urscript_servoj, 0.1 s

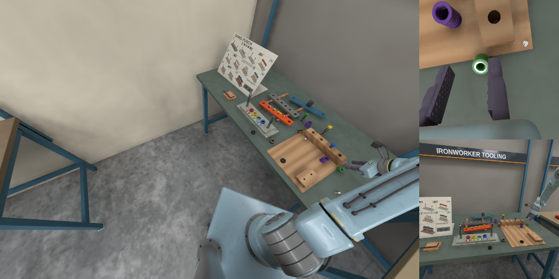R joints 41 51 -13 92 36 69 24, 508 -341 77, 38 43 -82, 76 -65 0, 41. Torso joints 581. Camera 5 209 700, 51 20 -84, 36 -93 0
servoj([0.7073, 0.8919, -0.2191, 1.5996, 0.6219, 1.2122, 0.4212])
rq_move(109)
set_torso([0.581])

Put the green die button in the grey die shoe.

servoj([0.7174, 0.9161, -0.2147, 1.5920, 0.6324, 1.2023, 0.4058])
